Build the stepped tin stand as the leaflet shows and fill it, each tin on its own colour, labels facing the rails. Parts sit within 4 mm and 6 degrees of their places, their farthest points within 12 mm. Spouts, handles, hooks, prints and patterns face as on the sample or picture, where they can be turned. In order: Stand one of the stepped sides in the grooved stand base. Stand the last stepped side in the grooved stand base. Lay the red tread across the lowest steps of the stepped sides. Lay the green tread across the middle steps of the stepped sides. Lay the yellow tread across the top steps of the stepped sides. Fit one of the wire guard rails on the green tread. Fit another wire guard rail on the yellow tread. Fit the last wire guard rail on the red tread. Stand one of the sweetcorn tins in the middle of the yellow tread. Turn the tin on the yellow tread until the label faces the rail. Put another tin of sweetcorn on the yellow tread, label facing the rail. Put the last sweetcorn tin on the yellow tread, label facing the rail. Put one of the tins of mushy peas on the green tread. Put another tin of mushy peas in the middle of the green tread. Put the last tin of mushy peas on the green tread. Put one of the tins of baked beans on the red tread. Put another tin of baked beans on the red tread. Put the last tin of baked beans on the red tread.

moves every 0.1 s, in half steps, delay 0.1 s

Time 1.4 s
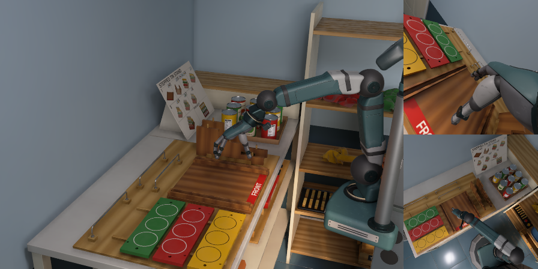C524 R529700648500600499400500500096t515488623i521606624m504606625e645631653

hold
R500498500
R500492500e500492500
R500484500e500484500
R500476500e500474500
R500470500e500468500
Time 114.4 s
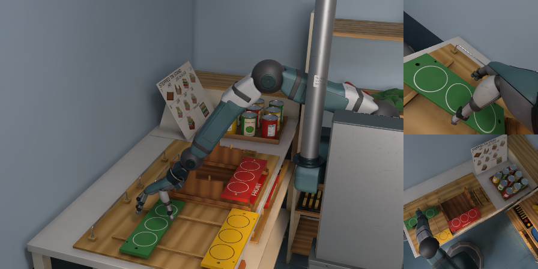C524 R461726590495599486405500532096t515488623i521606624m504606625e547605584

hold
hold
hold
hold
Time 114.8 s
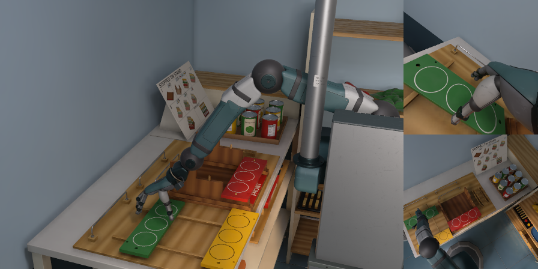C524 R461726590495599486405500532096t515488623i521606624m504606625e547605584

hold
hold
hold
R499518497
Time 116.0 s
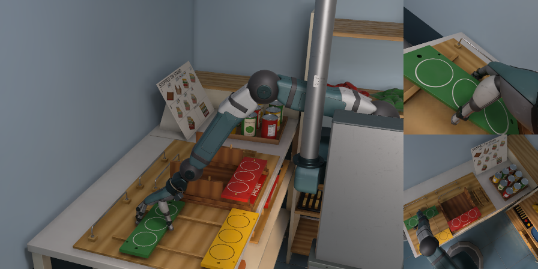C524 R461735590495599486405500532096t515488623i521606624m504606625e545613585

hold
Rt500509501i500495501m500495500
hold
Rt500506501i500493501m500495500
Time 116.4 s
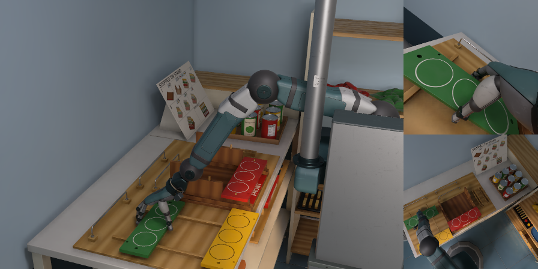C524 R461735590495599486405500532095t515493624i521603625m504603625e545613585

Rt500501501i500499501m501500500
Rt500513502i500492502m500497500
Rt501525503i500485503m500494501
Rt501533501i499479503m500491501
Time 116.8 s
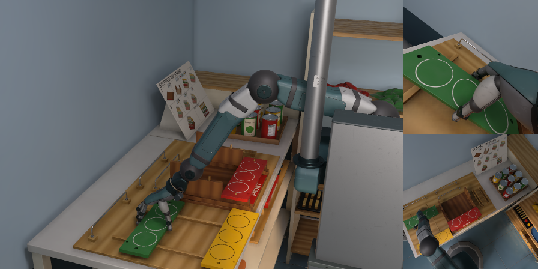C524 R461735590495599486405499532094t515493624i521602625m504601625e545613585

Ri499480503
Ri499481502
Rm500493500
hold
R500498500
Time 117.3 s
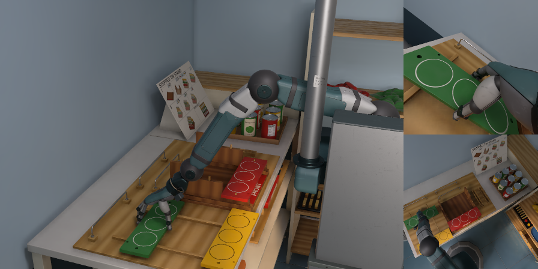C524 R461735590495599486405500532092t515495624i521601625m504602625e545613585

R501484498
R501466498
R500446500501498498500t502530501i499480503m500490501
R504436502503494497500
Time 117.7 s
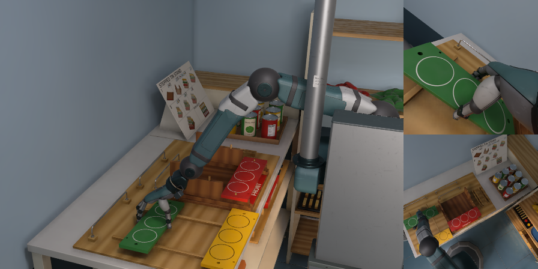C524 R461731590495599486405500532092t515495624i521602625m504602625e546608584

R508444501509488493500
R511460500512480488500
R511472500514476486500
R511480500515474485500
